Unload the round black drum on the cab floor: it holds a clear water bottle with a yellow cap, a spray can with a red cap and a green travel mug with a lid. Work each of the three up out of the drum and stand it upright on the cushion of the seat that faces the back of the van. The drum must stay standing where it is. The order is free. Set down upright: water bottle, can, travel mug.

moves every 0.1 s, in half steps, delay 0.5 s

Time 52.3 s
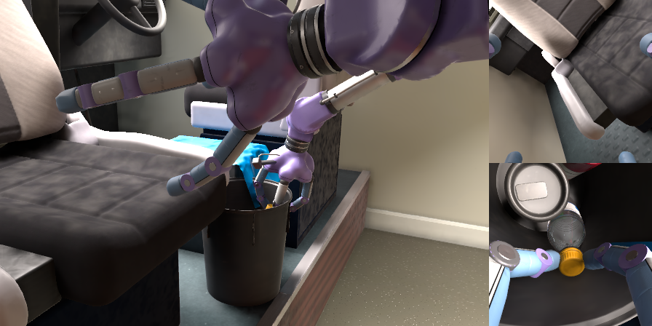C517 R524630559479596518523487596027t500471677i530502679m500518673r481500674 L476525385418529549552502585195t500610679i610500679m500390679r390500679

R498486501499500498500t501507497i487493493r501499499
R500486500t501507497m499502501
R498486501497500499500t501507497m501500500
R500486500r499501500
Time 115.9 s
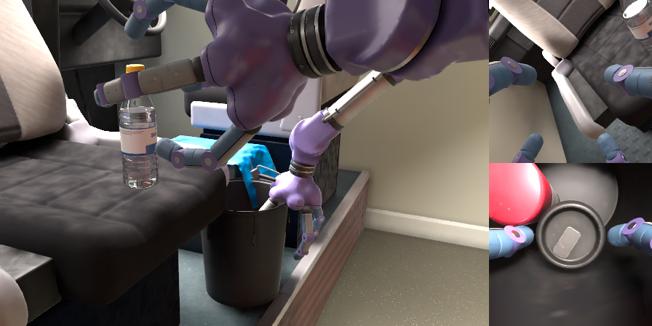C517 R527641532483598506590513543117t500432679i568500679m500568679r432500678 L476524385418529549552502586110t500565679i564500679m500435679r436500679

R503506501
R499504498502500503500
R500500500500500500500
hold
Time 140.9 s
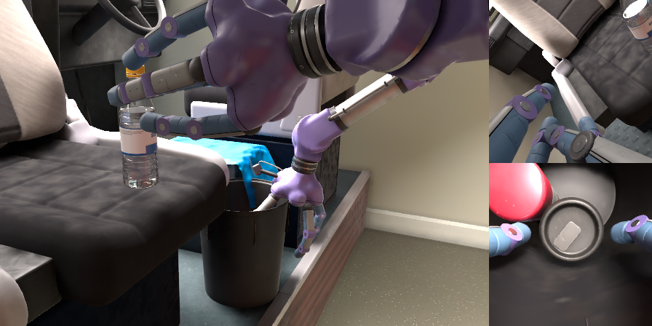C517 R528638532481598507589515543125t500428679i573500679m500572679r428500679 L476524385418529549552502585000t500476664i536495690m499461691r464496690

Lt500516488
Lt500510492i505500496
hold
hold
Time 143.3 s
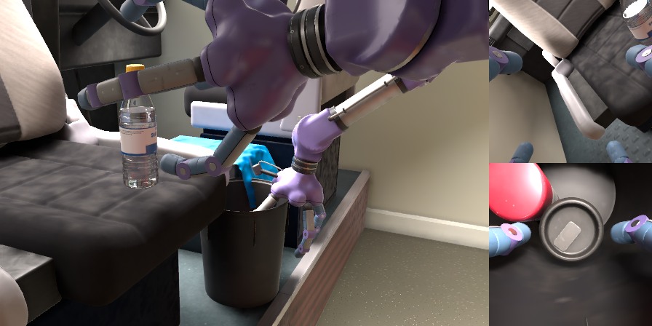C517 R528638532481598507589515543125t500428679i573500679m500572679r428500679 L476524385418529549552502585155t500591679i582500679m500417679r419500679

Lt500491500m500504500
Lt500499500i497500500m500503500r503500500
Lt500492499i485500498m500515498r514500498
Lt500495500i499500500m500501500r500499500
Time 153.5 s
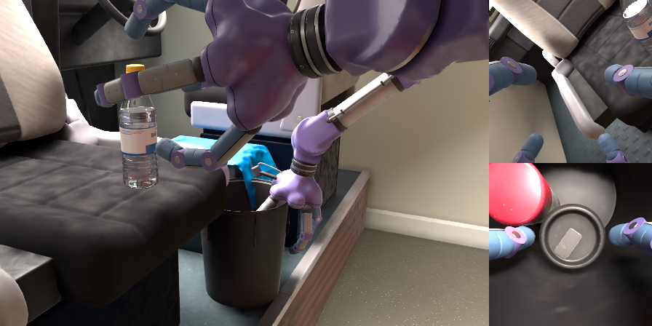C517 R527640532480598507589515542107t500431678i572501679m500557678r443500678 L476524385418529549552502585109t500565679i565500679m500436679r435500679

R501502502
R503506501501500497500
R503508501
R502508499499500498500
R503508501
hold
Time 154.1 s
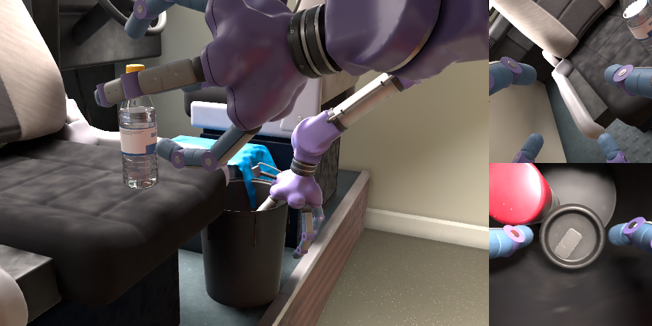C517 R527640532480598507589515543118t500431679i569500679m500569679r431500679 L476524385418529549552502585109t500565679i565500679m500436679r435500679

R500504500
hold
hold
R502502499500500500500
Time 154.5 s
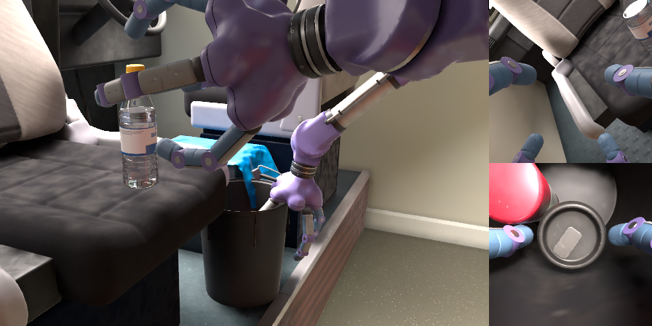C517 R527641532481598507589514543118t500431679i569500679m500569679r431500679 L476524385418529549552502585109t500565679i565500679m500436679r435500679

Rt500506500i494500500m500494500r506500500
Rt500512500i488500500m500488500r512500500
R500500500t500512500i488500500m500488500r512500500
Rt500499500i501500500m500488500r512500500
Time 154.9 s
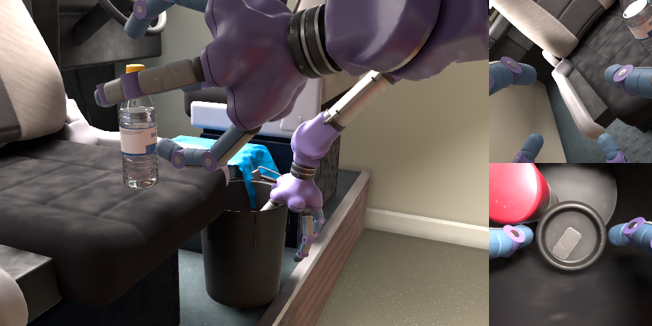C517 R528642533481598507589514543118t500431679i569500679m500569679r431500679 L476525385418529549552502585109t500565679i565500679m500436679r435500679

Rm500488500r512500500
Rm500489500r511500500
Rt500508499i490499498m500496498r504500498
Rt500515498i481499497m500492496r508500496
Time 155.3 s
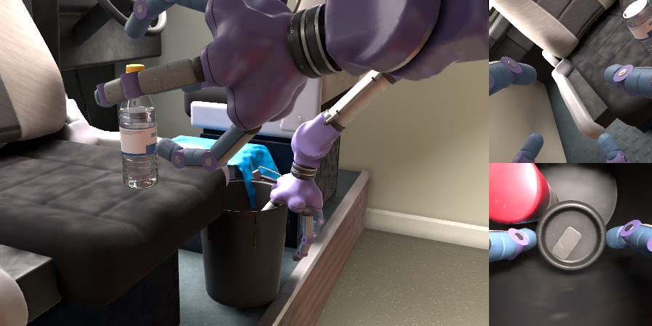C517 R527642533481598507589515543104t500438679i564501679m500561679r439500679 L476524385418529549552502585109t500565679i565500679m500436679r435500679

Rt500518497i475499495m500487495r513500495
Ri477497495
Rt500517496i475493494m500490497r510500497
Ri477490495
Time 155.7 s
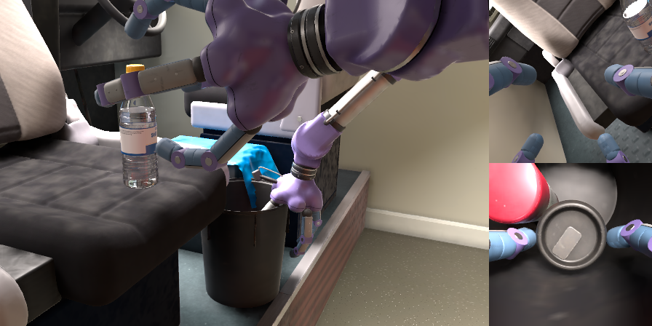C517 R528642532481598507589514543092t500436679i566501679m500547679r453500679 L476524385418529549552502585109t500565679i565500679m500436679r435500679

Ri478489495
hold
Ri478487495
hold
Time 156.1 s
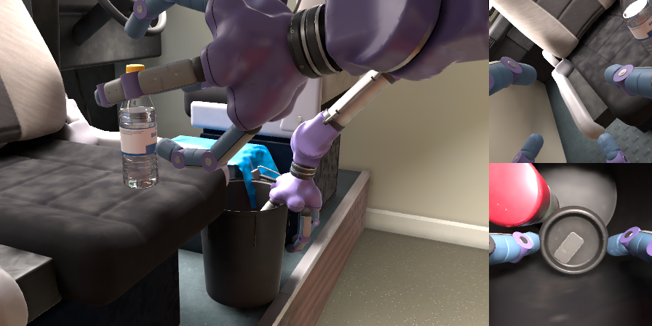C517 R527642533480598507589515543073t500442679i559507678m500536674r464500674 L476524385418529549552502585109t500565679i565500679m500436679r435500679

hold
hold
Ri478486495m500500501r500500501
hold
hold
hold
Ri478485495
hold
hold
Ri478484495
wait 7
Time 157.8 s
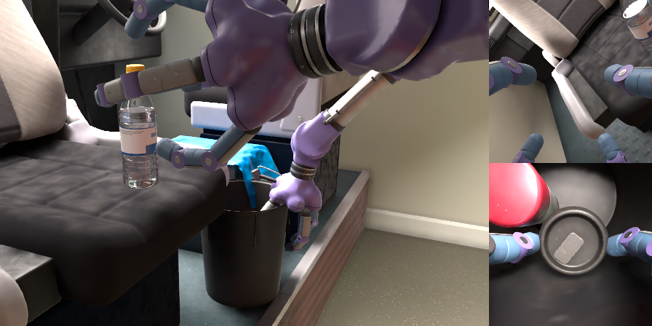C517 R527642533480598507589515543069t500443679i559506678m500532673r468500673 L476524385418529549552502585109t500565679i565500679m500436679r435500679

hold
R506502498
hold
hold
R506500498
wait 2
Rt500514497i481485496m500503501r497500501
Rt500510498i486488497m500507502r493500502
Rt500506499i491490499m500512504r488500504
hold
Rt500509498
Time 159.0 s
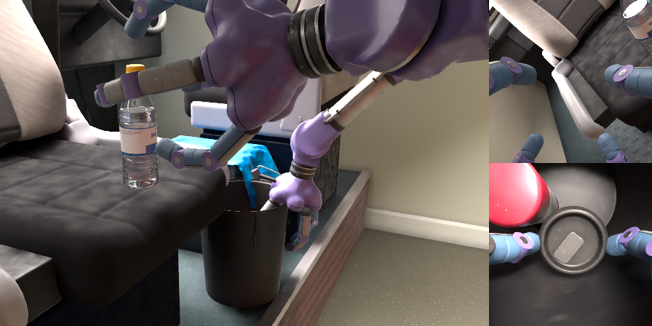C517 R527641533481598507589515543069t500443679i559506678m500532673r468500673 L476524385418529549552502585109t500565679i565500679m500436679r435500679

hold
R502500499
R502498499
R503496498t500504499i494496499
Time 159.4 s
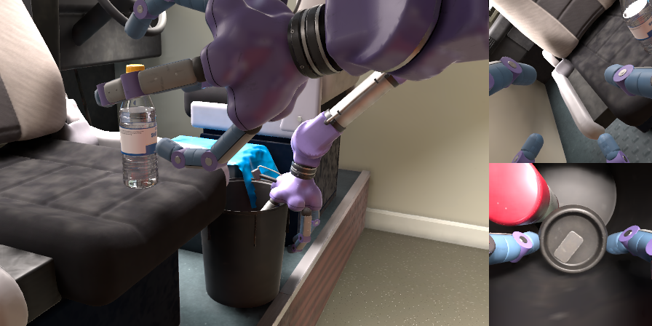C517 R527641533481598507589515543079t500441679i561505679m500540676r460500676 L476524385418529549552502585109t500565679i565500679m500436679r435500679

R502498499t500499500i500501500
Rt500498500i502500500m500502500r498500500
Rt500496500i504500500m500505500r495500500
Rt500490500i510499500m500517501r483500501
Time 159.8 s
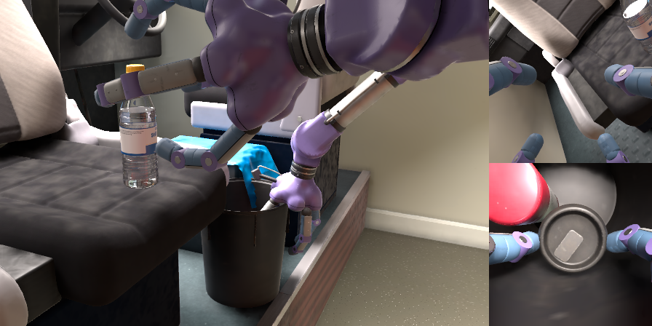C517 R527641533481598507589514543083t500442679i562504679m500544677r456500677 L476524385418529549552502585109t500565679i565500679m500436679r435500679

Rt500489500i510498500m500521501r479500501
Rt500496500i504497500m500517501r483500501
Ri498497500m500510501r490500501
Ri496498499
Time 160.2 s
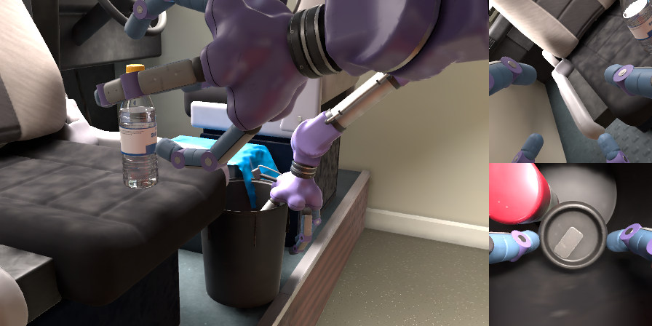C517 R527641532481598507589514543086t500440679i563504679m500545677r455500677 L476525385418529549552502585109t500565679i565500679m500436679r435500679

R501500502m500502500r498500500
R503500501499498498500
R504500500
R503498501501498497500
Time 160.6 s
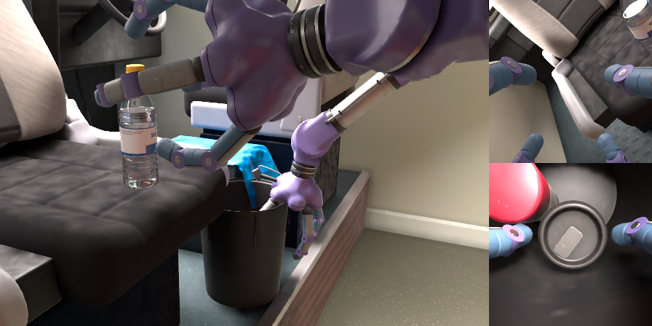C517 R528641532481598507589514543115t500430679i572501679m500565679r435500679 L476524385418529549552502585109t500565679i565500679m500436679r435500679

R504500502500498496500
R501500502498496497500
R503500501
R506500501499498498500
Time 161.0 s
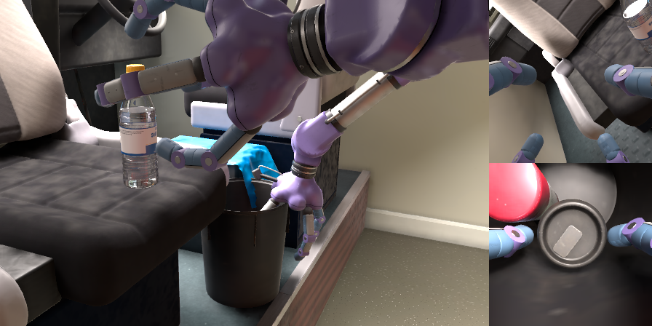C517 R528641533482598506589514543117t500432679i568500679m500568679r432500679 L476524385418529549552502585109t500565679i565500679m500436679r435500679

R504500502501498497500
R499500503501498497500
R502502499
hold
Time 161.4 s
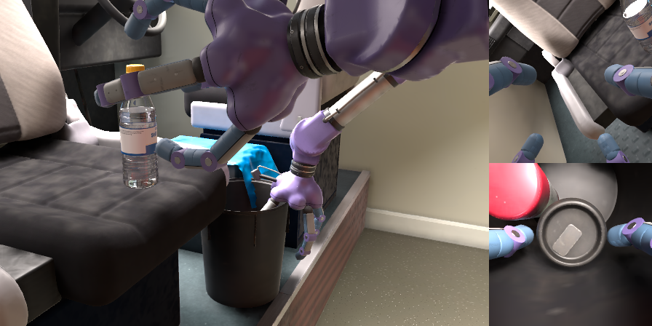C517 R528641533484598505589512545117t500432679i568500679m500568679r432500679 L476525385418529549552502585109t500565679i565500679m500436679r435500679

hold
R500502500
hold
hold
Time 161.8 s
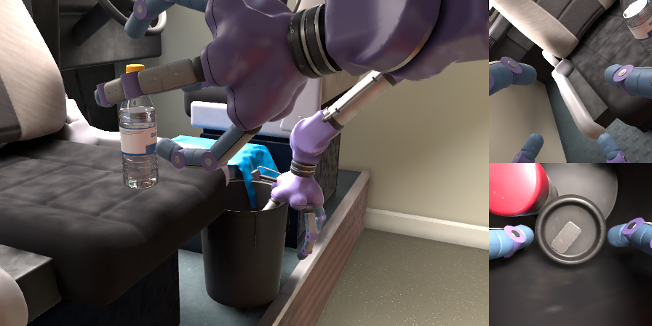C517 R529641533485599505588511546117t500432679i568500679m500568679r432500679 L476524385418529549552502585109t500565679i565500679m500436679r435500679

hold
R500498500499500498500
Rt500505500i495500500m500495500r505500500
hold
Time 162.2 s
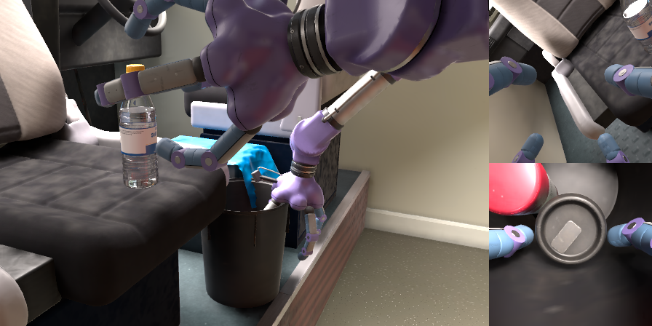C517 R529642533485599505588511546117t500432679i568500679m500568679r432500679 L476524385418529549552502585109t500565679i565500679m500436679r435500679

Rt500505500i495500500m500495500r505500500
Rt500505500i495500500m500495500r505500500
Rt500505500i500500501m500495500r505500500
Rt500505500i501500500m500495500r505500500
Rt500506500m500495500r505500500
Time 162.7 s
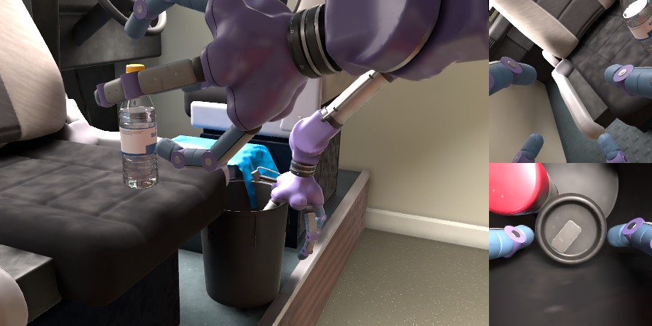C517 R529641533486599505588511546115t500433679i567500679m500567679r433500679 L476524385418529549552502585109t500565679i565500679m500436679r435500679

Rt500506500m500495500r505500500
Rt500506500m500495500r505500500
Rt500506499i500499500m500495500r505500500
Rt500507499m500495500r505500500
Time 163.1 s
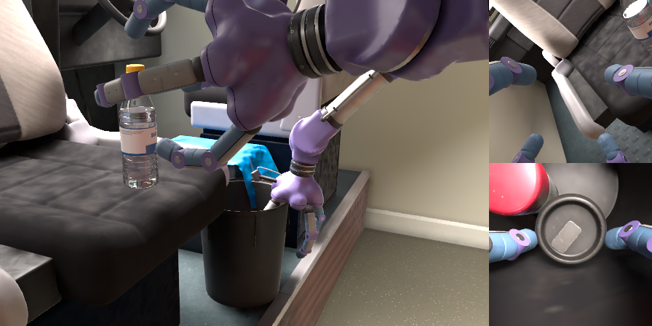C517 R529641533486599505588511546103t500438679i564500679m500561679r439500679 L476524385418529549552502585109t500565679i565500679m500436679r435500679

Rm500495500r505500500
Rt500506500i500499500m500495500r505500500
Rt500506500m500495500r505500500
Rt500506500i500499500m500495500r505500500
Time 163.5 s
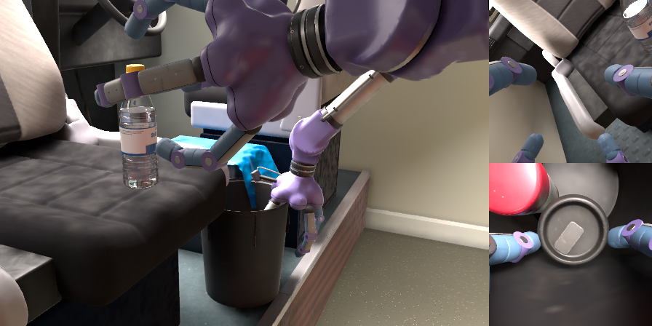C517 R529641533486599505588511546093t500442680i566501679m500555679r445500679 L476524385418529549552502585109t500565679i565500679m500436679r435500679

Rt500507499m500495500r505500500
Rt500508499i500499500m500495500r505500500
R501498502t500508499m500495500r505500500
Rt500507499i500499500m500495500r505500500
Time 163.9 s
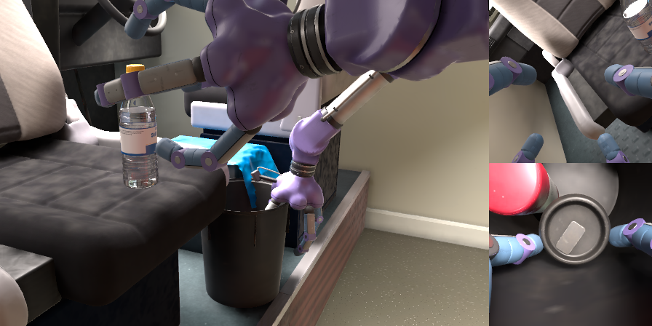C517 R529641533486599505588511546083t500446679i569501679m500549679r451500679 L476524385418529549552502585109t500565679i565500679m500436679r435500679

Rt500507499i500499500m500495500r505500500
Rt500507499m500495500r505500500
Ri500499500m500495500r505500500
Rt500506500m500495500r505500500
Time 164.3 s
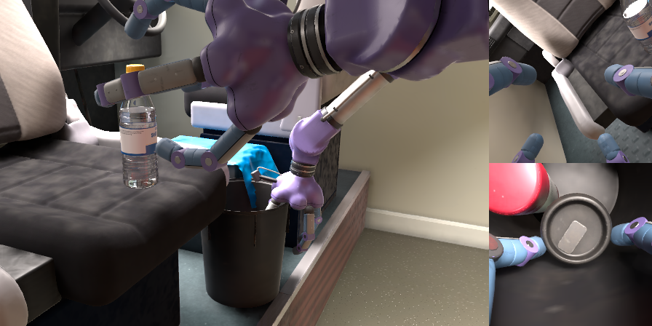C517 R529641533486599505588511546073t500450680i571501679m500543679r457500679 L476524385418529549552502585109t500565679i565500679m500436679r435500679

Rt500506500i500499500m500495500r506500500
Rt500506500m500494500r506500500
Rt500507499i500499500m500494500r506500500
Rt500508499i500499500m500494500r506500500
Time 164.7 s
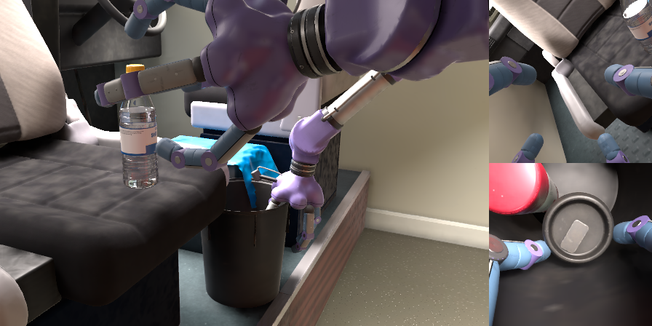C517 R529641533486599505588510546061t500457679i574501679m500537679r463500679 L476524385418529549552502585109t500565679i565500679m500436679r435500679

Rt500507499i500499500m500494500r506500500
Rt500502499i500499500m500494500r506500500
Ri500499500m500494500r506500500
Rm500494499r506500499
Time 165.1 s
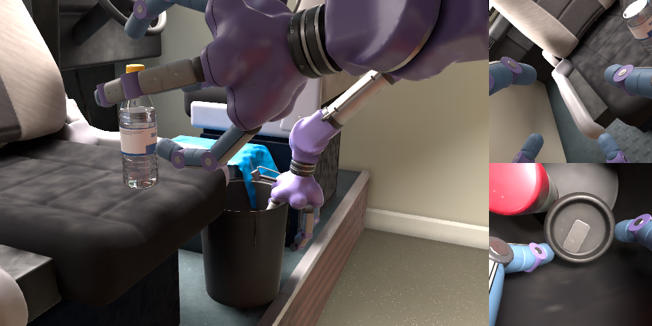C517 R529641533486599505588510546050t500462680i576501679m500531679r469500679 L476524385418529549552502585109t500565679i565500679m500436679r435500679

Rm500494499r506500499
Rm500494500r506500500
Rm500495500r505500500
Rm500495500r505500500
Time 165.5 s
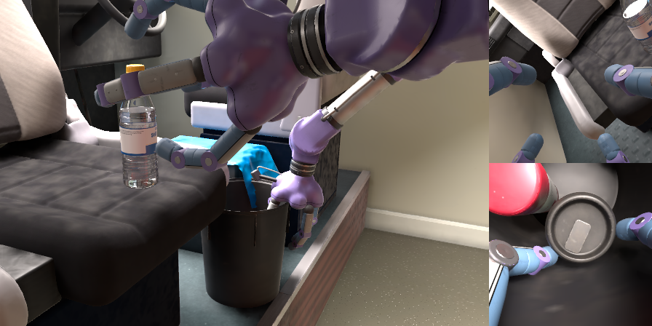C517 R529641533486599505588511546038t500466680i578501679m500524679r476500679 L476524385418529549552502585109t500565679i565500679m500436679r435500679

Rm500494500r506500500
Rm500494500r506500500
Rm500494499r507500499
Rt500505498i494500500m499493496r507501496
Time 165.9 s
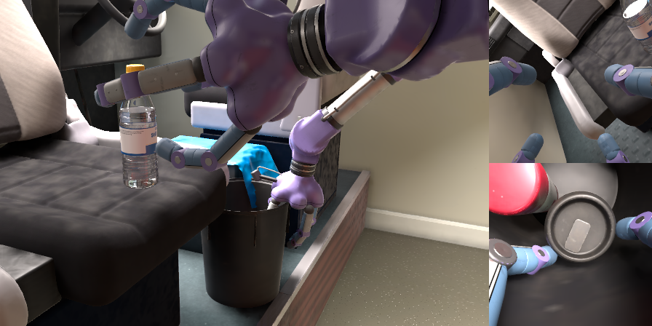C517 R529641533486599505588510546032t500465679i579500679m500517679r483500679 L476524385418529549552502585109t500565679i565500679m500436679r435500679

Rt500513494i481500499m499483488r517501488
Rt500520491i469500497m498474481r526502481
R502502499t500520490i468499496m497474481r526503481
Rt500519491i471496496
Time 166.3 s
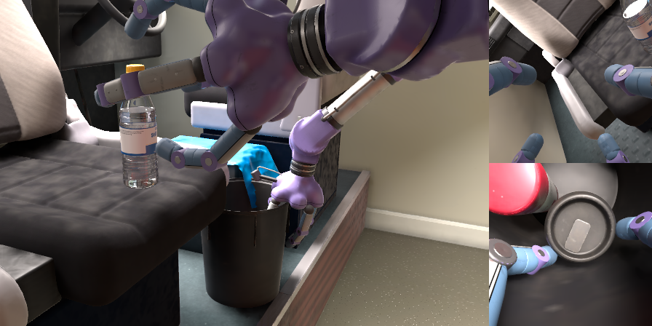C517 R529641533486599505588510546027t500465679i579500679m501512680r489499680 L476524385418529549552502585109t500565679i565500679m500436679r435500679

Rt500518491i473495495
Ri473494495
Rt500517492m495475483
hold
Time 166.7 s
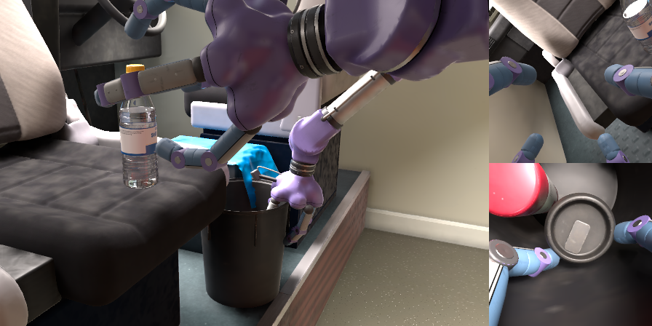C517 R529641533486599505588510546016t500470678i572502679m505506676r495495676 L476524385418529549552502585109t500565679i565500679m500436679r435500679

Ri474493496
hold
hold
Ri474492496
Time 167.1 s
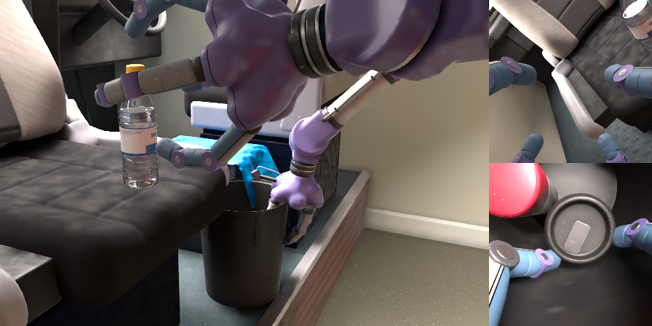C517 R529641533485599505588511546015t500471677i570503679m505505676r496495676 L476524385418529549552502585109t500565679i565500679m500436679r435500679

hold
Ri474491496
hold
hold
R500500500500500500500i474490495
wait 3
Rt500510495i484496498m497485490r515503490
Rt500502499i497499500m499497498r503501498
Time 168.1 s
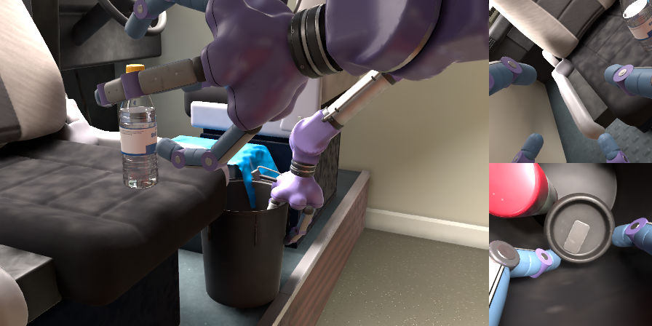C517 R529641533485599506588511545015t500471678i570503679m505505676r496495676 L476524385418529549552502585109t500565679i565500679m500436679r435500679

Rt500498500i501500500m500502500r498500500
Rt500496500i503500500m501504500r496499500
Rt500492500i507499500m500512500r488500500
Rt500478501i520498500m498539504r462502504
Rt500463500i532498499m495547502r447504503
Rt500467500i529499499m496547501r456504502
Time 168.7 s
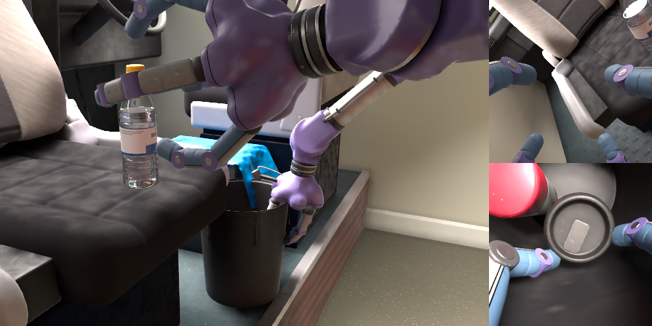C517 R529641533485599506589511545016t500470678i571502679m506506677r496495676 L476524385418529549552502585109t500565679i565500679m500436679r435500679

Rt500483500i514499499m497532499r468503499
Ri499499500
Rt500501501i492500501m499508500
Rt500501500i491500500r496501500
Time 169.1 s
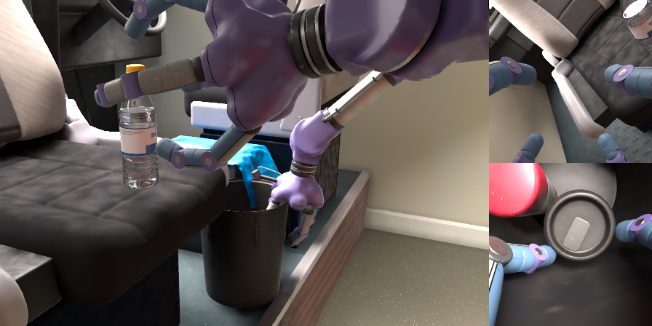C517 R529641533485599506588511545042t500459678i581502679m505520678r481495677 L476524385418529549552502585109t500565679i565500679m500436679r435500679

Ri491500500
Ri491500500
Ri491500500
Ri491500500
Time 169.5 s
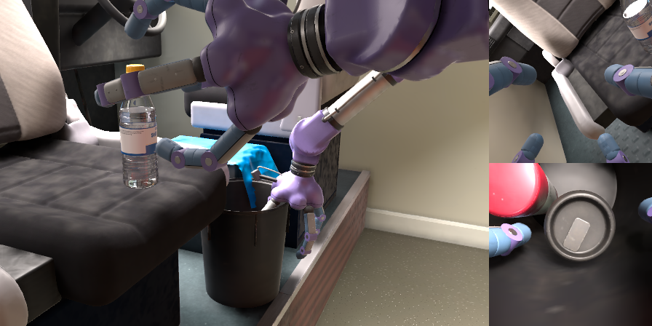C517 R529641533485599505588511545120t500428679i606500678m501568679r433499679 L476524385418529549552502585109t500565679i565500679m500436679r435500679

Ri491500500
Rt500503500i496500500m500497500r503500500
R501500502500498500500i487500500
R501496502499496498500i488500500m500498500
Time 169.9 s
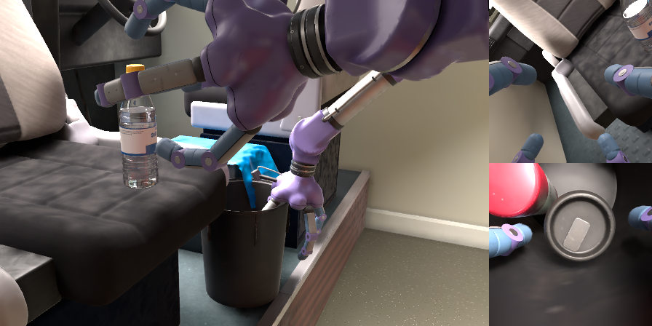C517 R529641533485599505588511545121t500429679i594500679m500570679r429500679 L476524385418529549552502585109t500565679i565500679m500436679r435500679

R502496503498496501500i488500500
R499500503499496503500t500502500i499500500m500496499r504500499
R502504503t500506500i496500500m500491499r509500499
R496500505501496502500t500499500i495500500m500501500r499500500
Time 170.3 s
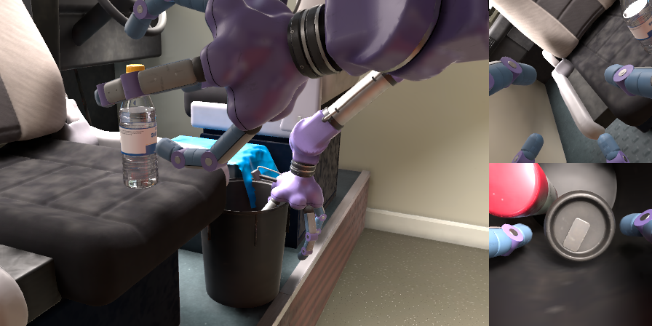C517 R529641533485599505588511545120t500430679i584500679m500570679r430500679 L476524385418529549552502585109t500565679i565500679m500436679r435500679

R499500506501496502500t500498500i494499500
R499502506499496503500i494499500
R498502504499496503500m500502500r498500500
R498500504499496503500
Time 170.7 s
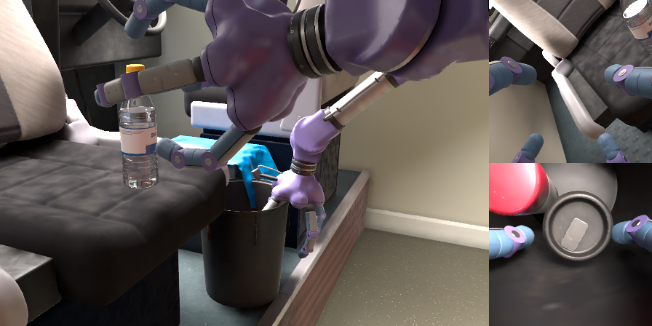C517 R530641534485599504587511548115t500433679i573500679m500567679r433500679 L476524385418529549552502585109t500565679i565500679m500436679r435500679

R499502503501496502500
R499502506501496502500
R499500506499496503500
R499502506499496503500i500499500
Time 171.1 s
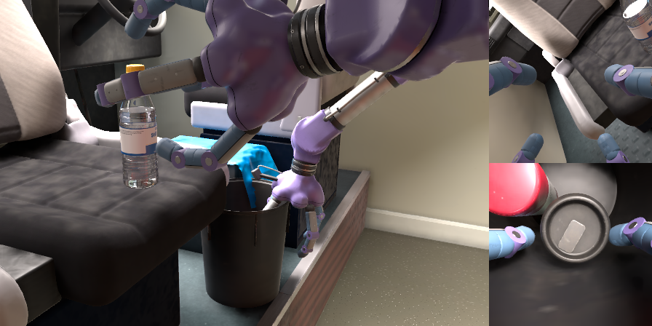C517 R529641535483598504586512550115t500433679i568500679m500567679r433500679 L476524385418529549552502585109t500565679i565500679m500436679r435500679

R499502506501496502500i502500500
R496500505502496503500
R502502503
R500502504499496503500
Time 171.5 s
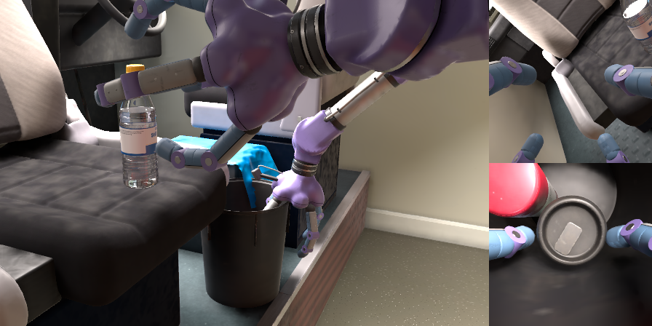C517 R528641536481598504584514553115t500433679i566500679m500568679r432500679 L476524385418529549552502585109t500565679i565500679m500436679r435500679

R496500505
R499502506499498503500
R498500504501498502500
hold
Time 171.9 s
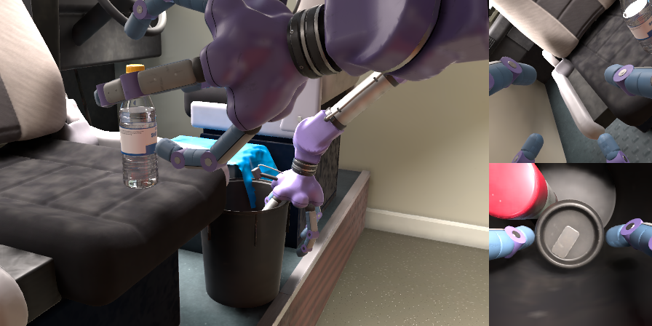C517 R528641537479598504582515555115t500433679i567500679m500568679r432500679 L476524385418529549552502585109t500565679i565500679m500436679r435500679

R502500499
hold
hold
Rt500509500i491500500m500490500r509500500
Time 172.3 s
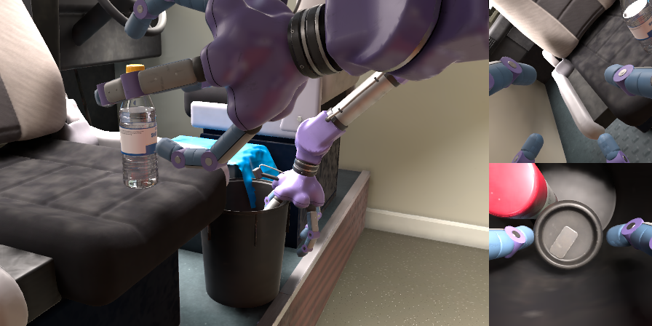C517 R528642538477597504581517557116t500433679i567500679m500568679r432500679 L476524385418529549552502585109t500565679i565500679m500436679r435500679

Rt500512500i488500500m500488500r512500500
Rt500499500i488500500m500488500r512500500
Ri501500500m500488500r512500500
Rm500488500r512500500
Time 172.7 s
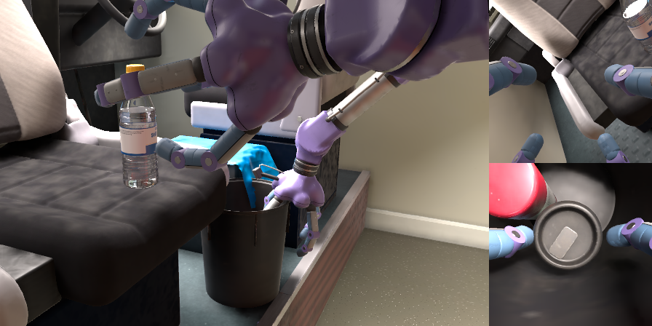C517 R528642538477597504580516557116t500432679i567500679m500568679r432500679 L476524385418529549552502585109t500565679i565500679m500436679r435500679

Rm500489500r512500500
Rt500504499i494499499m500500499r500500499
Rt500505499i492499499m500502499r497500499
Rt500505500r497500500
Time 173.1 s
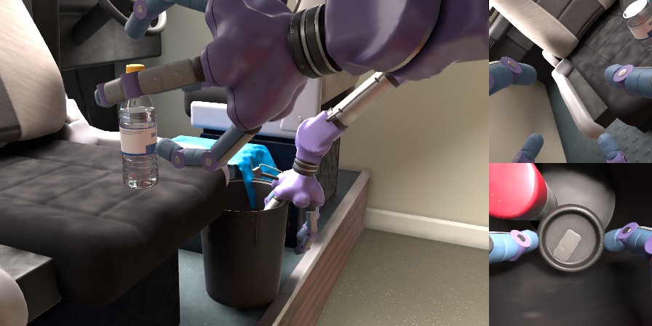C517 R528641538477597504580516557099t500438679i561501679m500557679r442500679 L476524385418529549552502585109t500565679i565500679m500436679r435500679

Ri495499500r499500500
hold
R502502499
R501502497500502500500
